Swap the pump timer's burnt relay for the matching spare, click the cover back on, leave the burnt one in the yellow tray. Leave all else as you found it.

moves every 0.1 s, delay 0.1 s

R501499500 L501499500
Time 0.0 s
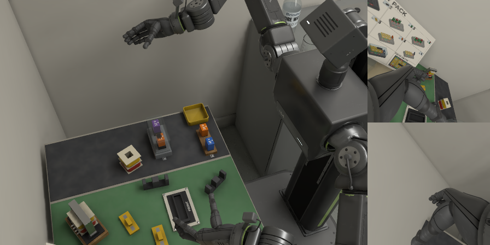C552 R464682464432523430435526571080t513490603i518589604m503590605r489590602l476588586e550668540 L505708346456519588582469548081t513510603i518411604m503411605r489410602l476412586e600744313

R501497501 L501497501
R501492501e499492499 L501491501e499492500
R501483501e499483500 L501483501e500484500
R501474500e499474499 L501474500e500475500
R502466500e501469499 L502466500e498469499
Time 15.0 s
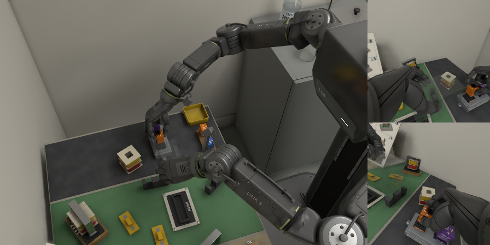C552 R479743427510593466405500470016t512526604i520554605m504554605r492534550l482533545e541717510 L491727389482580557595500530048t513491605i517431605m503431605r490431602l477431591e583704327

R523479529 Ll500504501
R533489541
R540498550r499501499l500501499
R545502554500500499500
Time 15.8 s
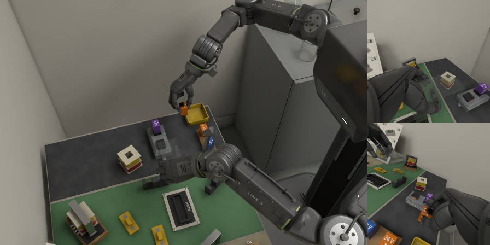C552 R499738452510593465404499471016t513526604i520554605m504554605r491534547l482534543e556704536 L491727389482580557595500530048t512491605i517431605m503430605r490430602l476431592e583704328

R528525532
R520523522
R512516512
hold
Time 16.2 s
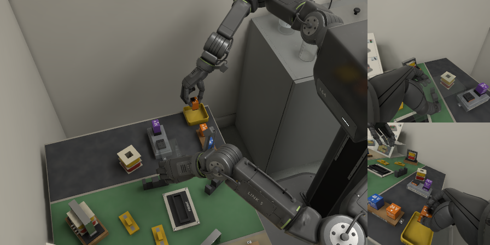C552 R508746462511593466404500470015t513526604i520554605m504554605r491535547l481535542e566692546 L491727389482580557595500530048t511491605i517431605m503430605r490430602l476431592e583704328

R503503502 Lt501460488
hold
hold
hold
R501507499
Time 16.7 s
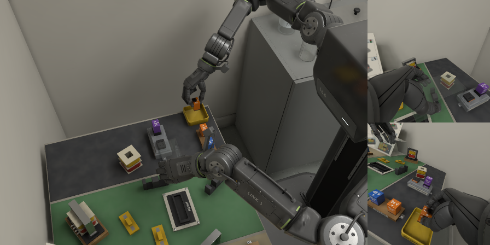C552 R508747463511593466405500470015t513526604i520554605m504554605r491535547l481535542e567691547 L491727389482580557595500530048t512492605i517431605m503430605r490430602l476431592e583704328

R501514499
R501521498 Lt502460488r500505499l500504501
R501523499
R502520499
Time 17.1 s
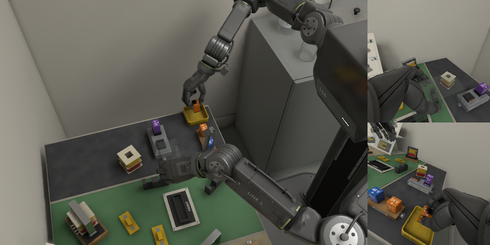C552 R508750463511593466405500470015t513526604i520554605m504554605r491535547l481535542e567693546 L491727389482580557595500530048t512491605i517431605m503430605r489430602l476431592e583704328

R502515499 Ll501503500
hold
hold
hold
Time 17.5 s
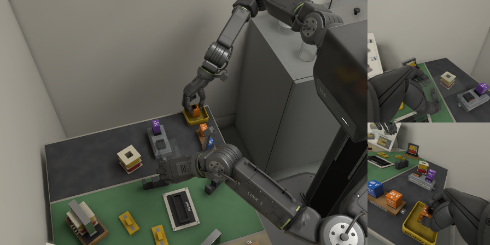C552 R508756463511593466405500470015t513526604i520554605m504554605r491535547l481535542e567696546 L491727389482580557595500530048t512491605i517431605m503431605r489430602l476431592e583704328

R501500500
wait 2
R501499499t503527488i498485494m500487494r500501500
Rt501510497i499495498m500495498
R501498499t500499500i500501500m500501500r500499500
Rt500499500i500501500r500499500
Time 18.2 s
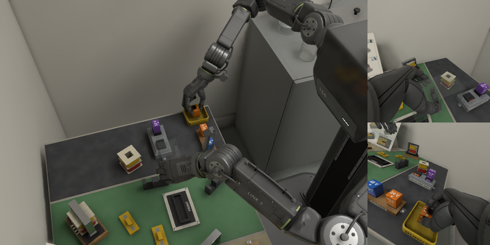C552 R508756463511593466405500470017t513525604i520555605m505555605r492536547l482535542e567696545 L491727389482580557595500530048t512491605i517431605m503431605r489430602l476431592e583704328

R502497500t500499500i500502500m500502500
R502495500t500499500i500502500m500502500
R502488500t500494500i500505500m500505500r500500501l500500501
R502480498t500492500i500507500m500507500r500499503l500499503
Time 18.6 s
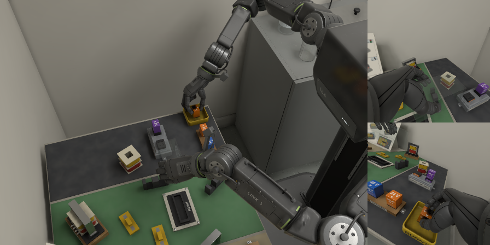C552 R508756463511593466405500470022t512522604i520557605m505557605r492535547l481535542e567696546 L491727389482580557595500530048t512491605i517431605m503431605r489430602l476431592e583704328

R504471489t500494500i500504500m500505500r500499506l501497504 Lt503460487l500504501
R508467477m501502500l500499503
R513474461l500500502
R517485451r500500502l500500501 Lm500511498l500502500
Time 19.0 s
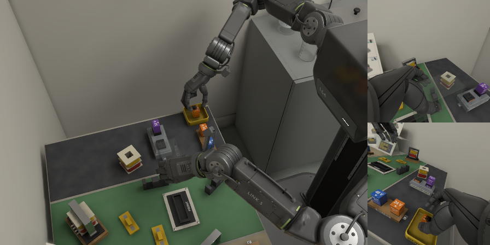C552 R509748459511593466404500470034t512516604i520563605m505563605r492534552l482533546e566694546 L491727390482580557595500530048t514491605i517431605m503431605r489431602l476431592e583704328

R517498451r500500502l500500501
R514507458l500500501
R510516472r500500502l501500501
R507523484l501500501 Lt500461487l501503500
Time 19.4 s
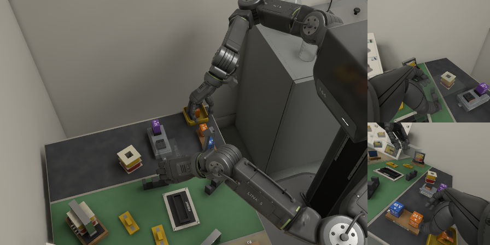C552 R513747445511593466405500470034t512516604i520562605m506563605r492534554l481533548e560706539 L491727389482580557595500530048t514491605i517431605m503430605r489431602l476431592e583704328

R504526493l500500501
R502524497l500500501
R502517499l500500501
hold
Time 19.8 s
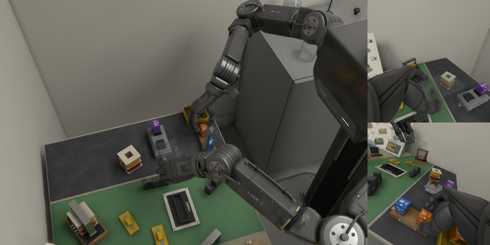C552 R515754442511593466405500470034t512516604i520562605m506563605r492534556l482533549e560712535 L491727389482580557595500530048t513491604i517431605m503431605r489431602l476431592e583704328

Rl500500501
hold
R501500500
hold
Rt500503500i500497500m500497500
Rt500508500i500492500m500492500
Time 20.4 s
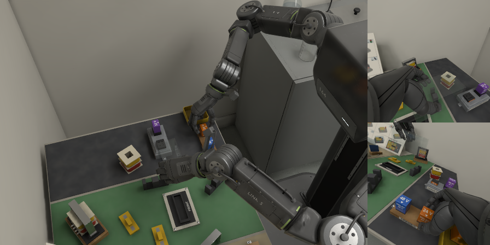C552 R515756442511593466405500470034t512516604i520562605m506563605r492534556l482533550e560713535 L491727389482580557595500530048t513491604i517431605m503431605r489431602l476431592e583704328

Rt500503500i500498500m500498500
Rt501511498i500495499m500495499r500500499l501500499
Rt500503500i500496500m500496500r499500500l501500500 Lt499460488l500504500
Rt500503500r499500500
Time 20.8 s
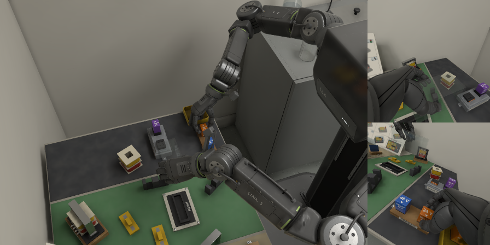C552 R515756442511593466405500470023t513522604i520557605m506558605r492534555l482533550e560713535 L491727389482580557595500530048t513491604i517431605m503431605r489431602l476431592e583704328

Rt500502500i500499500m500499500r500501500
Rt502514496i499496499m499496498r501500498l500500499
Rt503524491i499491497m499491496l500500498
Rt503524490i499489496m499489495r500500497
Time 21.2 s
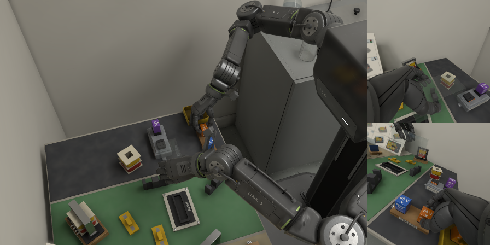C552 R515756442511593466405500470018t513524604i520555605m505555605r492534555l482533550e560713535 L491727389482580557595500530048t512491604i517431605m503431605r489431602l476431591e583704328

R501498500t502524490i498486495m500487494l501500498
R501492500t502523491m500487495r500500498l501500498 Ll501505501
R501484500r500500498
R501473499r500500498l500500498
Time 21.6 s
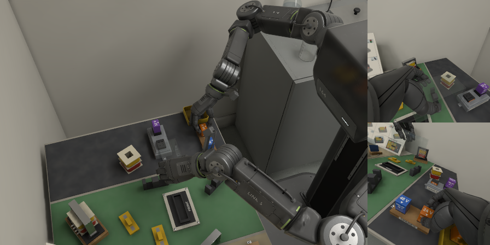C552 R515756442511593466405500470016t513526604i519555605m506555605r492534552l483533547e560713535 L491727389482580557595500530048t512491604i517431605m503431605r489431602l476431592e583704328

R499464498 Ll501503500
R489460494i499487496r500500498l500500498
R475461488
R460470481
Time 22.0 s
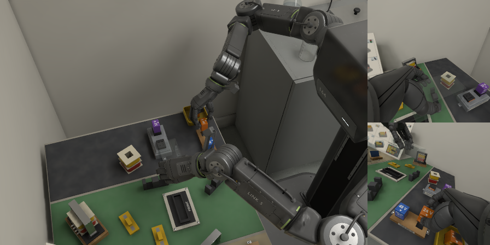C552 R514747442511593466404500470016t513526604i519555605m506555605r492534550l482533545e558710535 L491727389482580557595500530048t512491604i517431605m503431605r489430602l476431592e583704328

R449481476t502524490r500501499l500501499
R443489473 Ll500505501
R441493472
R444494473r499501499l500501499
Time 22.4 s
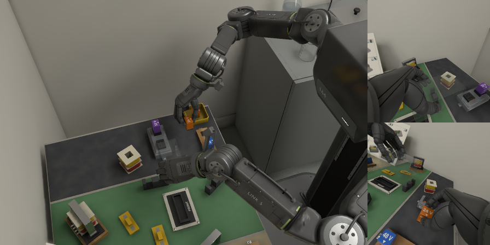C552 R500739436512593466405501470016t513526604i520555605m506555605r492534548l482534544e549713525 L491727389482580557595500530048t512491604i517431605m503431605r489430602l476431592e583704328

R450497476 Ll501503500
R462505482
R474513488
R486520494
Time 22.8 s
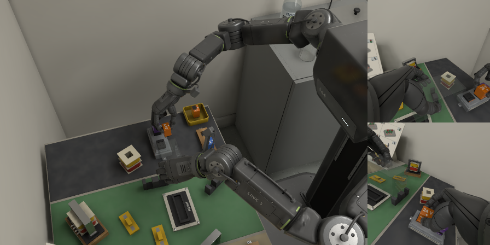C552 R483738428512593466405501470016t513526604i520555605m506555605r491535547l482535543e541715513 L491727389482580557595500530048t512491604i517431605m503431605r489430602l476431592e583704328

R494521497 L502499500
R499516499
hold
hold
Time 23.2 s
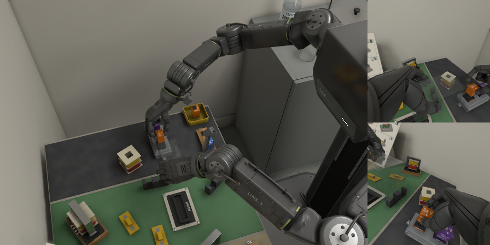C552 R479744427511593466405501470016t513526604i520555605m506555605r491535547l482535543e540717510 L491727389482580557595500530048t512491604i517431605m503431605r489430602l476431592e583704327

hold
hold
Lt502460487l500504501
hold
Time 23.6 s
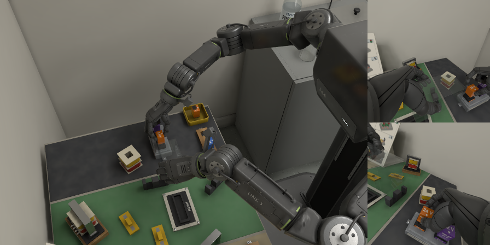C552 R479745427511593466405500470016t513526604i520555605m506555605r491535547l482535543e541717510 L491727389482580557595500530048t512491604i517431605m503431605r489430602l476431592e583704327

R502501501499500501500
R502502501498500502500
R502503501 Lt501460488l501503500
R501503500
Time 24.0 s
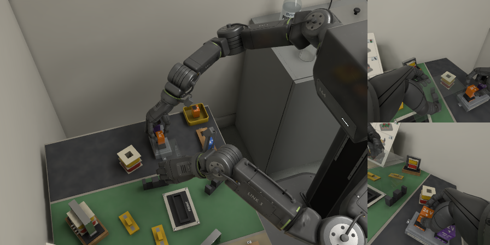C552 R479746427510593465405499470016t513526604i520555605m506555605r491535547l482535543e541718510 L491727389482580557595500530048t512491604i517431605m503431605r489430602l476431592e583704327

R501505500
R501506500
R501508500
R501509500
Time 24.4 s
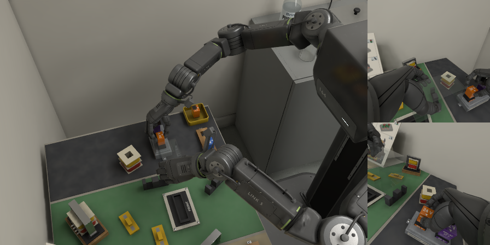C552 R479747427509593464405498470016t513526604i520555605m506555605r491535547l482535543e542718511 L491727389482580557595500530048t512491604i517431605m503431605r489430602l476431592e583704327

hold
R501507500
hold
hold
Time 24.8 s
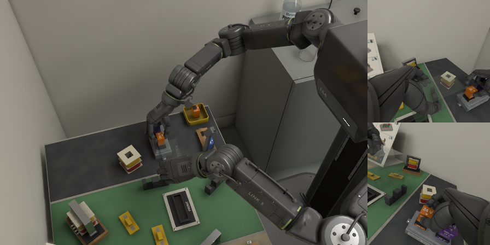C552 R479748427509593464405498470016t514526604i520555605m506555605r491535547l482535543e542719511 L491727389482580557595500530048t512491604i517431605m503431605r489430602l476431592e583704328

R502509500500500500500
R502512500500500501500t502525489i498486495r500501499
R502515500
R502517500e505509498
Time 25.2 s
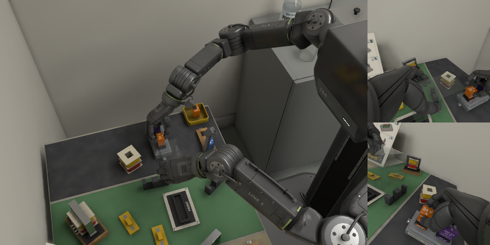C552 R479748427508593463405497470016t514526604i520555605m506555605r491536547l482535543e542719511 L491727389482580557595500530048t512491604i517431605m503431605r489430602l476431592e583704328

Re505509497
hold
R501512500
hold
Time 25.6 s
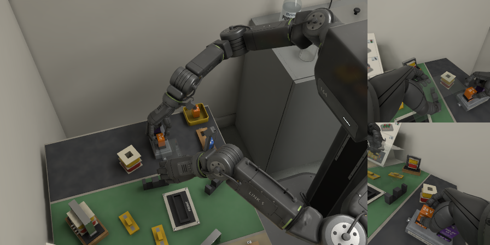C552 R480750427507593463405496470016t515526603i521555605m506555605r491536547l482535543e543720511 L492727389482580557595500530048t512491604i517431605m503431605r489430602l476431592e583704328

hold
R501508500
R501504500
R501500500
R501496500501500500500
R501496500
